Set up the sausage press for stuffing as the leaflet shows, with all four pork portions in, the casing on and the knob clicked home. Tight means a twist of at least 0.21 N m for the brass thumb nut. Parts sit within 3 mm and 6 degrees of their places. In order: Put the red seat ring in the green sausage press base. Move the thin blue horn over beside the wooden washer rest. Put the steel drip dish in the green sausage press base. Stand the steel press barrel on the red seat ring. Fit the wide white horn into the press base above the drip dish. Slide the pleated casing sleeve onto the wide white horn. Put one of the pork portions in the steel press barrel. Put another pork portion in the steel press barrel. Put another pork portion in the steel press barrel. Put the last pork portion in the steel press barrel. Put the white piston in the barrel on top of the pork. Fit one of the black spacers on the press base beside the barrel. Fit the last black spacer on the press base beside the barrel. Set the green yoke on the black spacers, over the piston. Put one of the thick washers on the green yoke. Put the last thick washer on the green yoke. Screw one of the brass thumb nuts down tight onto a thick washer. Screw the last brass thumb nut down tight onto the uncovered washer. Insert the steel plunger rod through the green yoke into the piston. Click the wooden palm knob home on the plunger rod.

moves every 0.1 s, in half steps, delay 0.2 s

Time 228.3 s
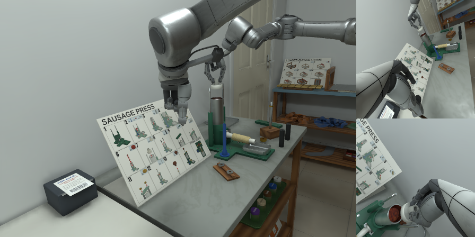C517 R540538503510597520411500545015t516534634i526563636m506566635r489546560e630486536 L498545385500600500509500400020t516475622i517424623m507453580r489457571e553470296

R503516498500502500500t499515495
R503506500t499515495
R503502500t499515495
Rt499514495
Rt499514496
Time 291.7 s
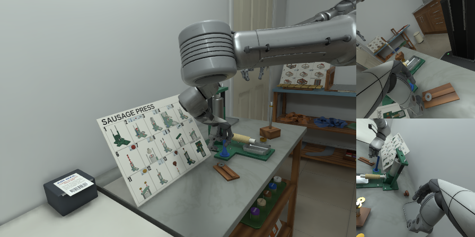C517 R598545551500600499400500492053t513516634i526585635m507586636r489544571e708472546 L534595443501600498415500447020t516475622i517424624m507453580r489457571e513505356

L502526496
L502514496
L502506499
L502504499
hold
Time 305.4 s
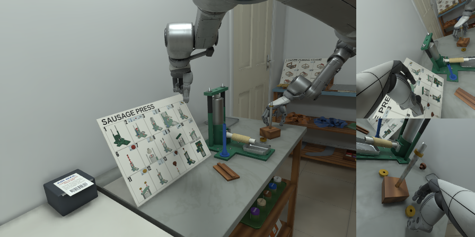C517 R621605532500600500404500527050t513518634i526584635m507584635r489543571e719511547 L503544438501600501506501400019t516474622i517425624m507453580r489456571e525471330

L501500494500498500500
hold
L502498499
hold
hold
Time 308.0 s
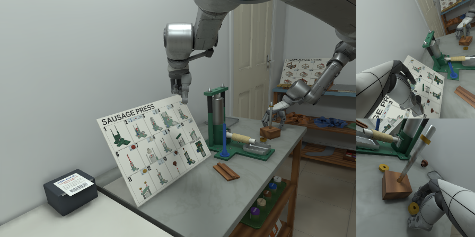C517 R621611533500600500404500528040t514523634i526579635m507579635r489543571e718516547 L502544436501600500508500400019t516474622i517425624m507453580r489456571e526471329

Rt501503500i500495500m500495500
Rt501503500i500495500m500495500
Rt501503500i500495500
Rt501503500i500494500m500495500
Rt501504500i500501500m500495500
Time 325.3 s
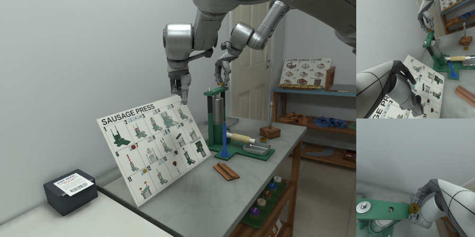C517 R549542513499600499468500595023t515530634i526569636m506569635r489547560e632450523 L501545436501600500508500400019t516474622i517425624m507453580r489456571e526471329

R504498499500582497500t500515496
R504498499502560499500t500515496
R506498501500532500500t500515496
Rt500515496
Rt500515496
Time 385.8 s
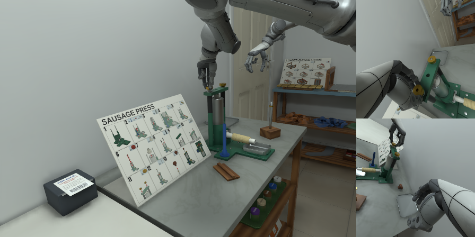C517 R607537570501600500400501492045t514520634i525581635m507581635r489543571e711463542 L530541491499600499513499401023t515470634i526431636m507432635r489454560e520464381

L505498496499576498500t498486497e470604516
L503498495499590498500t498486497
L505498493500594497500t498486496
L505498493500580497500t497487496
L505498493499554498500t497486496
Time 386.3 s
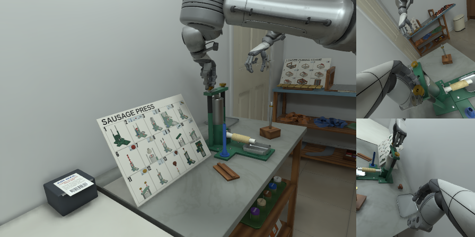C517 R608537570500600500400501492045t514520634i525581635m507581635r489543571e711463542 L530541491499600500443499417023t515470634i526431636m507433635r489454560e516479385

L505498493498526501500t497486496
L502498493498508501500t498486496m500504499
Lt498485496i499508498
L502498493t498485496
Lt498491498i499505499m500502499
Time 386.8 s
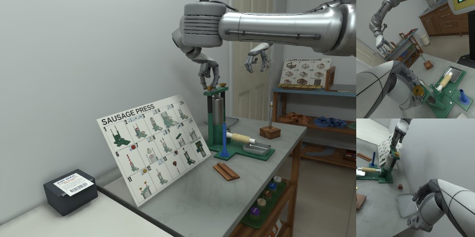C517 R608537570500600500400500492045t514520634i525581635m507581635r489543571e712463542 L531541491500600501414501449023t515471634i526432635m507433635r489454560e517487394

L502496493t500499500i500501500m500501500
L502496493498482501500t500501500i500499500m500499500
L501498494498438501500e494468454
L498498494500408503500t500500499i500499500m500499500
L498498494501406502500i500498500m500499500e504434446
L500500497503414500500t499503500i500495500m500498499e514424466
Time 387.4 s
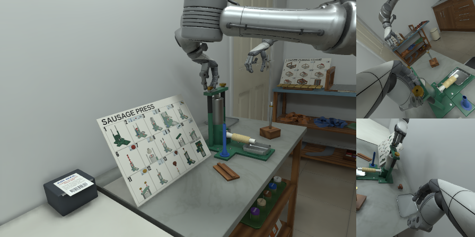C517 R608537570500600500400500492045t514520634i525581635m507581635r489543571e711463542 L531541491500600499433499426027t515474634i526430636m507431636r489454560e516484389

L499500498504420502500t499505500i500492499m500493498r500502504
L502498496503424500500t499504500m500492498r500503507e507472487
L503498495503424500500t500501501m500494500r500502508e493518491
L502500496503414500500t500499500i500499500m500499500r500501506
L503498498504400502500m500501501r500500504
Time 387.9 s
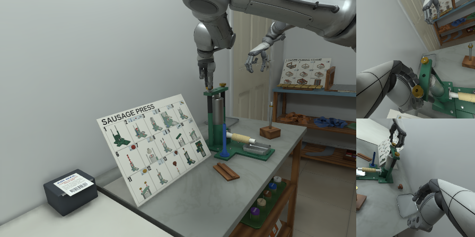C517 R608537570500600500400500492045t514520634i525581635m507581635r489543571e711464542 L531541490500600498503498400039t514477634i526422635m507422634r489456565e519468380

L504498499502390503500r500500503
L503496500501388502500
L503496500501390502500e530486596
L502498499500390503500e541478605
L502496499498390504500e551474607
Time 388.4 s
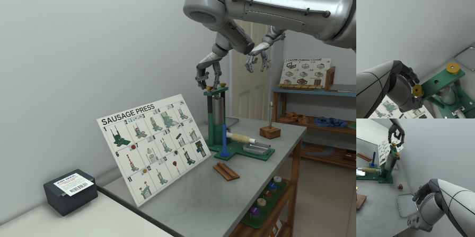C517 R608537570500600500400501492045t514520634i525581635m507581635r489543571e711463542 L531541490502600500584498445038t514476634i526422635m507422635r489456571e519472391

L502496499498388504500
L502496499498388501500e558486597
L503500498498390501500e578456594
L502496499498418504500e571454571
L500490497498462504500
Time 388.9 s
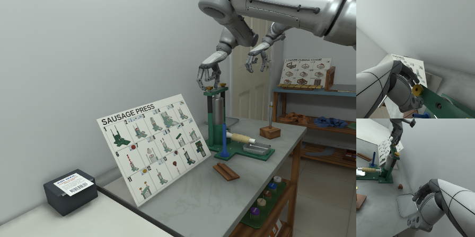C517 R608537570501600500400501492045t514520634i525581635m507581635r489543571e711463542 L531542490502600500590498544038t514476634i526422635m507422635r489456571e531468416

hold
L496498495
L498500497501500502500t500501500i500499500m500501500
Lt500497501i500503501m500504500e507498505
L502498499500504500500i500504501m500505500
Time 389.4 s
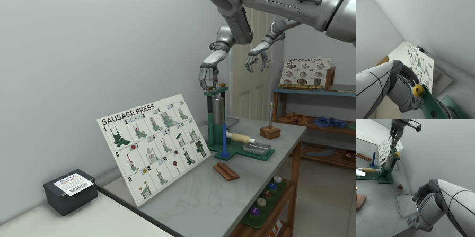C517 R608537570500600500400500492045t514520634i525581635m507581635r489543571e711463542 L531541490501600500575500566038t514476634i526422635m507422635r489456571e540461424

L499498498t501496500i500505500m500505500e511492507
L498498497501504502500t501494500i500506500m500506500e512486506
L499498496501506502500t501494500i500507500m500506500e509490505
Li500506500m500501500e504498502
L500498497502506499500t500498499i500502499m499502499
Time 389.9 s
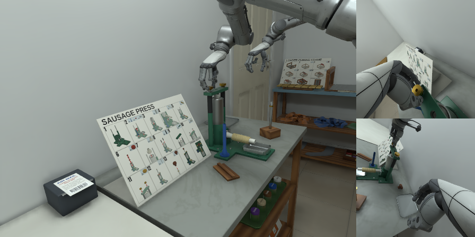C517 R608537570500600500400500492045t514520634i525581635m507581635r489543571e711463542 L531541491500600500577500564027t515471634i526428636m507429636r489456571e542458425

L500498497502512499500t501493498i499504498m499504498r500500499
L500498497500524500500t501488497i499506498m499507498r500500497
L500498497500542500500t501489497m500506498
L500498497500566500500t501489497r500500497
L500498497500588500500t501489497r500500497
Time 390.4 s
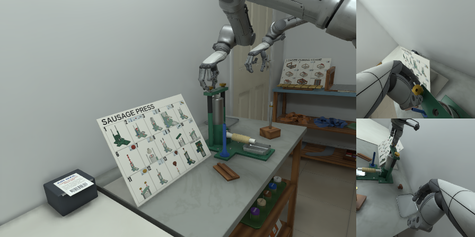C517 R608537570500600500400500492045t514520634i525581635m507581635r489543571e711463542 L530542490500600500586500552024t515470634i526430635m506431635r489456569e541457423

L500498497502602499500t501488497i499507498m500506498r500500497
L500498497502606499500t501486497i499508498r500500497
L500498497502606499500t501485496m500507497r500499497
L500498497503606498500t501485496r500499497e453526407
L500498497503606498500t501485496r500499497
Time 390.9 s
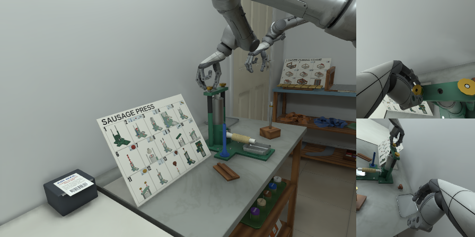C517 R608537570500600500400500492045t514520634i525581635m507581635r489543571e711463542 L531542490500600498595500468023t515470634i526430636m507431635r489456565e531457405

L500498497503606498500t501485496m500506498e474518424
L500498497503598498500t501485496r500499498
L500498497502584499500t501485496
L500498497500576497500t500486496r500498499
L499498498500570497500t500486496i498508498
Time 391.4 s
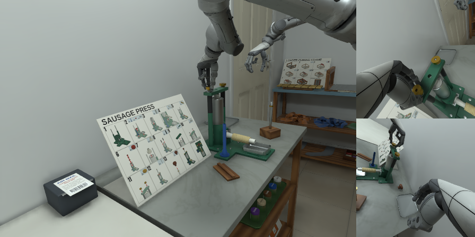C517 R608537570501600500400501492045t514520634i525581635m507581635r489543571e711464542 L530542490499600499528499404023t515470634i526430636m507431635r489455561e522460384

L500498500502566499500t500486496e482540504
L502498499500566500500t500485496e463592498
L500498497499576498500t500485496e460626511
L499498496499592498500t500484496i499507498
L500498497500592497500t500484496
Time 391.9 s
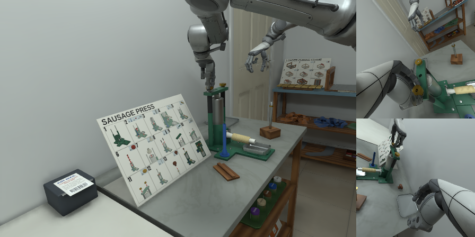C517 R608537570500600500400500492045t514520634i525581635m507581635r489543571e711463542 L530542491499600499464499407023t515470634i525431636m507432635r489453560e519467382

L502498499500576497500t500486496
L502498496499550498500t500486496
L502498496497522500500t500485496
Lt500485496
Lt500485496
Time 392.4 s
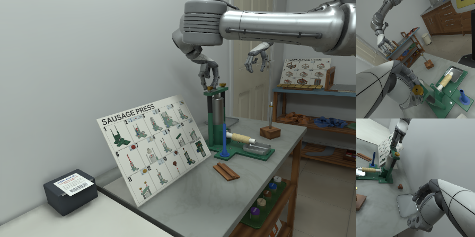C517 R607537570500600500400500492045t514520634i525581635m507581635r489543571e711464542 L531542491500600501415501448023t515470634i526430636m507431635r489453560e517486393

Lt500485496
Lt500492498i499504499m500503499
L500494497t500499500i500500501m500501500
L500494497500476500500t500501500i500499500m500499500
L500496497501432502500e492468448
L501498494501408502500t500500499i500499500m500498500
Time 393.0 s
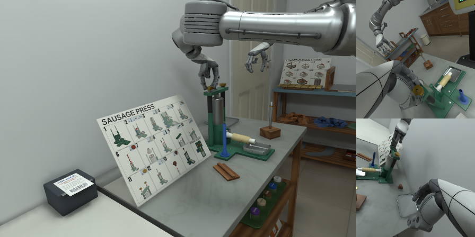C517 R608537570500600500400500492045t514520634i525581635m507581635r489543571e711464542 L531542491500600500416500446025t515471634i526430636m507431636r489453560e517487394

L502498493503410500500t500501500i500499500e506432452
L500500497503416500500t499504500i500495500m500495500e517420474
L500500497503422500500t499505500i500492499m500492499r500502505
L502500496502424499500t499503500i500494499m500493499e504482489
L503500495502424499500i500498500m500497500r500501506e489528493
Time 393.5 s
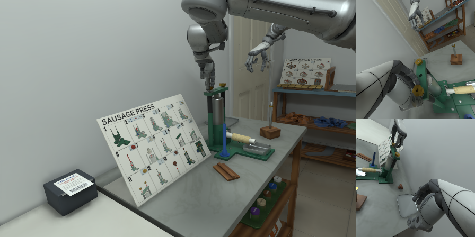C517 R608537570500600500400500492045t514520634i525581635m507581635r489543571e711463542 L530542491500600499478499402032t514474634i526426636m507427636r489453560e518471382

L500498497501412502500r500501506
L500498497501398502500i500501500r500501505
L503498500502390503500r500502504
L503500500500388503500r500501502e521492585
L502498499500390503500
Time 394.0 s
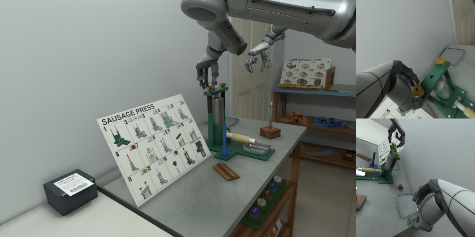C517 R607537570501600500400501492045t514520634i525581635m507581635r489543571e711463542 L530542490502600499557499418039t514477634i526422636m507422635r489456570e518472383

L500498497500390503500e540486603
L500498497498388501500e551480607
L500496497497388502500
L500498497496390501500e562482599
L502500496496394501500e579456595
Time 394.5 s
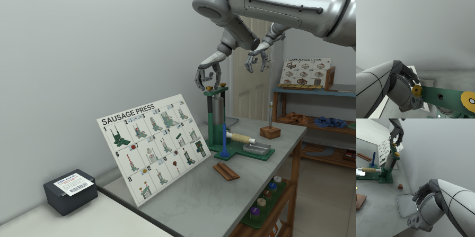C517 R608537570501600500400501492045t514520634i525581635m507581635r489543571e711463542 L530542491501600502600498508038t514477634i526422635m507422635r489457571e526468407

L503494498497426502500e567460569
L503492498498470501500
L501496494498494501500
hold
Lt500499500i500501500m500501500
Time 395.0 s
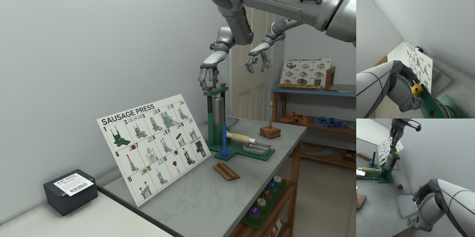C517 R608537570500600500400500492045t514520634i525581635m507581635r489543571e711463542 L531542491501600500575499566038t514477634i526422635m507422635r489457571e540461424

Lt501495500i500504500m500505500
L502498499500504500500i500505500m500505500
L500498497t501495500i500505500m500505500
L499500496500504500500t501496500i500505500m500505500
L499500496500506500500t501496500i500505500m500505500
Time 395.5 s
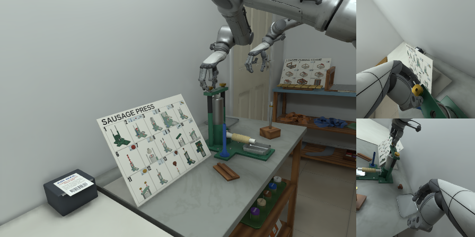C517 R608537570500600500400500492045t514520634i525581635m507581635r489543571e711463542 L531542491500600500576500565030t515472634i526427635m507426635r489457571e540461424

L499498496500506500500t500501500i500505500m500505500
L500498497500508500500t500496499i499501499m500502499
L500500497502512499500t501489497i499503498m500503498r500499497
L502498496502526499500t502483496i499505498m500505497r500500497
L500498497500546500500t501485496r500500497
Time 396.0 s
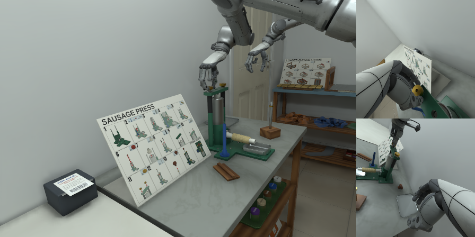C517 R608537570500600500400500492045t514520634i525581635m507581635r489543571e711463542 L530542490500600500580500560026t515472634i526430635m507430636r489457571e540460423

L500498497500570500500t501486497i499507499m500506498r500500497e477488457
L499498496503592500500t501487497r500500497
L499498496503604500500t501487496i499507498r500500497
L499498498502606499500t501486496r500499497e454508412
L499498498502606499500t501486496r500499497
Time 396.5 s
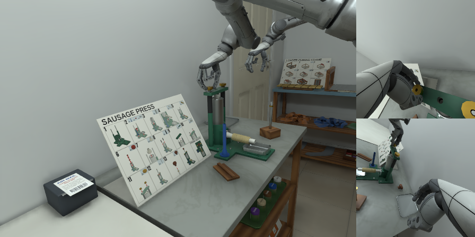C517 R608537570500600500400500492045t514520634i525581635m507581635r489543571e711463542 L531542490500600500600500502024t515470634i525430636m507430635r489456566e534458413

L500498497502606499500t501486496r500499497e459520408
L500498497502606499500t501486496r500499497
L500498497502606499500t501486496e476514427
L500498497503596498500t501486496r500499499
L502498496503582498500t500486497r500499499e504482479
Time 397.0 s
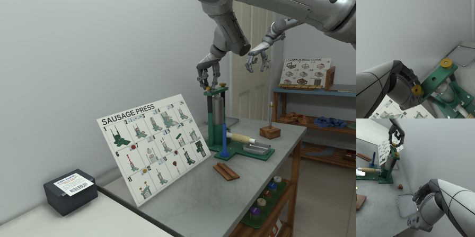C517 R608537570500600500400500492045t514520634i525581635m507581635r489543571e711463542 L530542490499600498557499418023t515470634i525430635m507431635r489455561e523461390

L500498497500574497500t500486497
L499498498502568499500t500487497e505494509
L500498500502566499500t500487497e477552500
L502498499500566500500t500486496e462596497
L500498497500576500500t500486496e461624512
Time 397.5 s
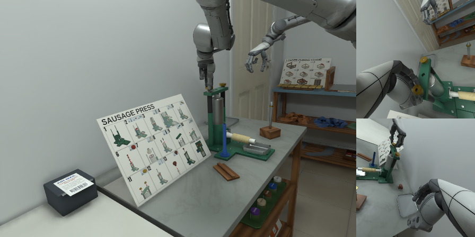C517 R608537570500600500400500492045t514520634i525581635m507581635r489543571e711463542 L530542490499600499487499401023t515470634i525430635m507431635r489454560e523458383

L500498497499592498500t500486496
L500498497500590497500t500486496
L503498498500574497500t500487497
L503498498499546498500t500487496
L502498496497520500500t500487496
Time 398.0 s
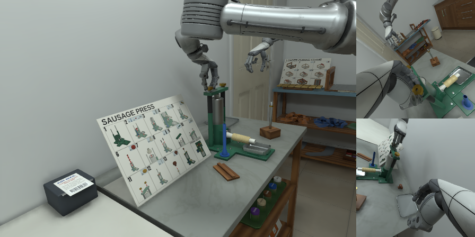C517 R607537570500600500400501492045t514520634i525581635m507581635r489543571e711463542 L530542491500600501423500436023t515469634i526430635m507431635r489454560e516483388

Lt500486496
L502496496t500486496
Lt500487497m500505498
Lt500494498i500503499m500502499
L502494496t500501500i500499500m500499500
L502494496500470500500
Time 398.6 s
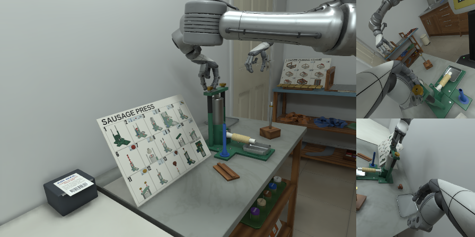C517 R608537570500600500400500492045t514520634i525581635m507581635r489543571e711463542 L530542491500600500414500448023t515470634i525430635m507431635r489454560e517487394

L500496497500426500500i500499500m500499500e494460444
L499498496501406502500t500499500i500499500m500499500
L501498494501412502500t500500499i500498500m500498500e508430455
L502500496503418500500t499505500i500495500m500494500r500501501
L500500497503422500500t499505500i500494500m500493500r500502505
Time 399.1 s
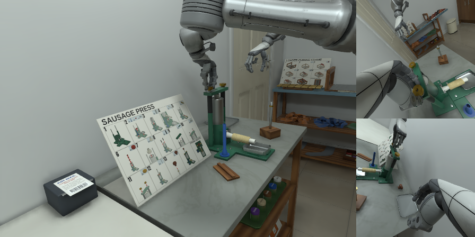C517 R608536570500600500400500492045t514520634i525581635m507581635r489543571e711463542 L530542490499600499451498413028t515472634i526428635m507428635r489454560e516479385

L502500496503424500500t499503500i500496500m500495500r500501506e504484492
L502500496503422500500t500501500r500501506e491526495
L502500496503410500500r500501506
L500500497501398502500r500501505
L502498499501390502500
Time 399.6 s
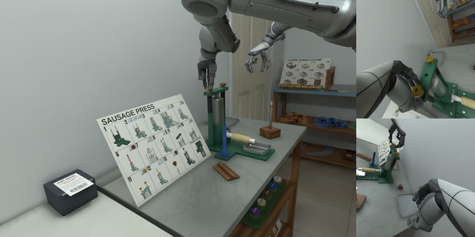C517 R608537570500600500400500492045t514520634i525581635m507581635r489543571e711463542 L531542490501600499523499403038t514476634i526422635m507422635r489455567e518470380

L503498500501388502500e523490588
L501498502500388503500r500500501
L500496500498388504500e544482608
L500498497497390502500e553478606
L499498496497390502500
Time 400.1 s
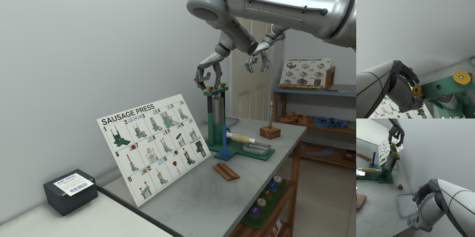C517 R608537570500600500400500492045t514520634i525581635m507581635r489543571e711463542 L531542491502600501595499469038t514476634i526422635m507422635r489456571e522470397

L502498496497390502500e564480598
L502498496497394502500e581454594
L503494498498430501500e563462565
L502494499498472501500
hold
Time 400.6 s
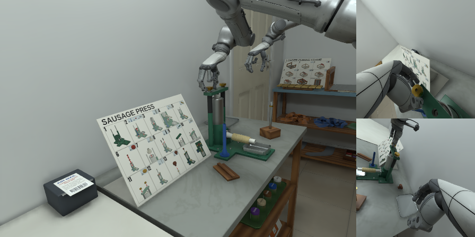C517 R608537570500600500400500492045t514520634i525581635m507581635r489543571e711463542 L531542491501600501579499562038t514476634i526422635m507422635r489456571e537462421

hold
hold
hold
L503496498500502500500t500498500i500502500m500503500
L503496498500504500500t501496500i500504500m500505500
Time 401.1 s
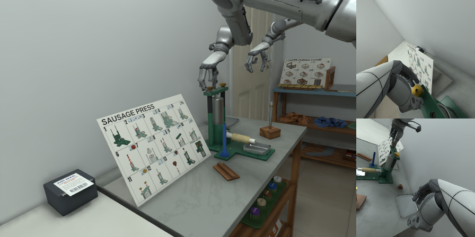C517 R607537570500600500400501492045t514520634i525581635m507581635r489543571e711463542 L530542490500600500575500566038t514476634i526422635m507422635r489456571e541460425

L502498496500504500500
L500498497500504500500t501497500i500504500m500505500
L500498497501506502500t500497500i500504500m500505500
L500498497501506502500i500504500m500505500
L500498497502508499500t500497500i500504500m500499500
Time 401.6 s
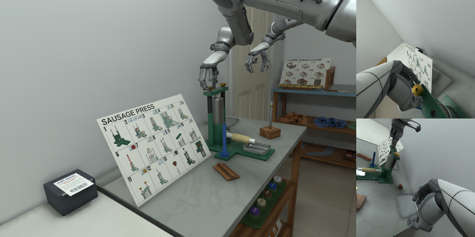C517 R608537570500600500400500492045t514520634i525581635m507581635r489543571e711463542 L531542491500600500577500564029t515472634i526427635m507428635r489456571e540460424

L500498497502514499500t499500500i499500500m500501499
L500498497500532500500t500495499i499502499m500504498r500500499
L500498497500550500500t501490498i499505499m500507498r500500497
L500498497500574500500t501491498e473490453
L500498497502596499500t500490497m500506498r500500497
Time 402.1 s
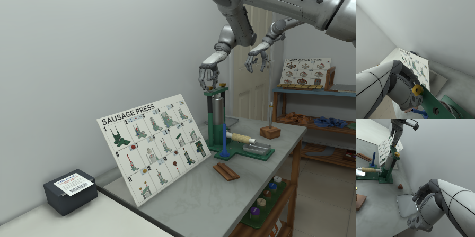C517 R608537570500600500400500492045t514520634i525581635m507581635r489543571e711463542 L531542491500600499588500547025t515470634i525428635m507429635r489456571e539459422

L502498499502604499500t500489497i499506498m500506498r500500497e454500419
L502498499502604499500t500488497m500507498r500500497
L502498499502606499500t500488497r500500497e454516409
L503498498502606499500t500488497r500499497
L503498498503606498500t500488497r500499497e466522415
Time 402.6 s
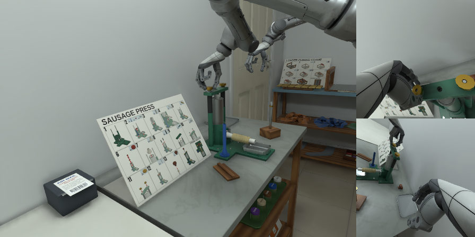C517 R607537570500600500400500492045t514520634i525581635m507581635r489543571e711463542 L531542490500600498592499460024t515470634i525429635m507430635r489456566e529458403

L503498498503604498500t500488497r500499497
L503498498503592498500t500488497r500499497
L503498498500578497500t500488497e507478487
L503498498500572497500t500488497r500499499
L502498499502566499500t500488497r500499499
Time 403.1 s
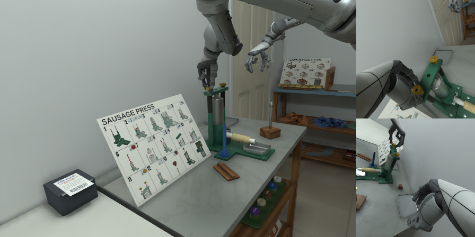C517 R607537570501600500400501492045t514520634i525581635m507581635r489543571e711463542 L531542490500600499523499403024t515470634i525430635m507431635r489455561e522461383

L503498500503564500500t500488497i500505499e478552502
L504498499500564500500t500488497e459604499
L500498497499578498500t500486496m500504498e459632512
L502498496499594498500t500486496
L503498498499590498500t500487497
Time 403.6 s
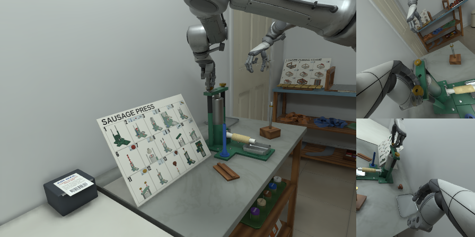C517 R608536570500600500400500492045t514520634i525581635m507581635r489543571e711464542 L530542491499600500461499408024t515471634i525430635m507432635r489454560e519467383

L504498499499572498500t500488497m500506498
L505498496499544498500t500487497
L503498495499518498500t500487497
L502498496t500487497
Lt500487497
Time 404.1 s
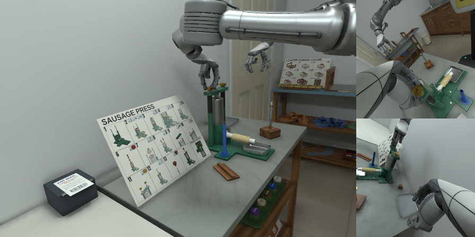C517 R607537570500600500400500492045t514520634i525581635m507581635r489543571e711463542 L531542491500600501415501448024t515471634i525431635m507432635r489454560e517486393

Lt500488497i499503499m500504498
L502498496498500501500t500494499i500501500m500502499
L502496496498498501500t500501500i500499500m500499500
L502496496498466501500
L502498496498422501500i500499500m500499500e494458444
L501498494498406501500t500500499i500499500m500499500
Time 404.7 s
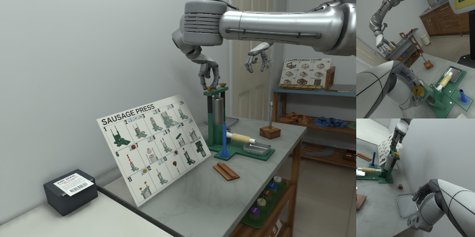C517 R608537570500600500400500492045t514520634i525581635m507581635r489543571e711463542 L531542491500600500416500445026t515473634i525430635m507431635r489454560e517486394

L502498493500412500500t500501500i500498500m500498500e511426459
L502500496503418500500t499504500i500494500m500493500r500501502
L500500497503422500500m500491500r500501505
L502500496500426500500t500502500m500493500r500502508e503486490
L501500494501424502500i500498500m500498500r500502507e490526497
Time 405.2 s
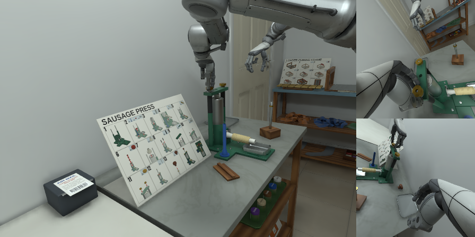C517 R608537570500600500400500492045t514520634i525581635m507581635r489543571e711464542 L531542491500600499480499402034t514475634i525426635m507426635r489454561e518470382

L499500496501412502500r500501505
L500498497501398502500r500501504
L502498499502390503500
L503496500502388503500e523492588
L500496500500388503500
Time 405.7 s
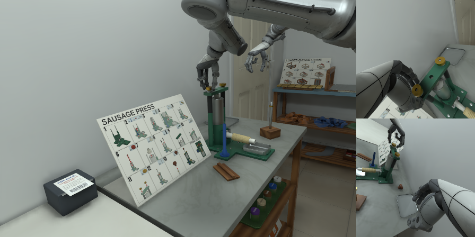C517 R607537570501600500400501492045t514520634i525581635m507581635r489543571e711463542 L531542490502600499558498419038t514477634i525422635m507422635r489457570e518471384

L499496498498388504500e544482608
L499498498498388504500e554478608
L500496497497386502500
L500496497497388502500e558492597
L500496497497394502500e573468590
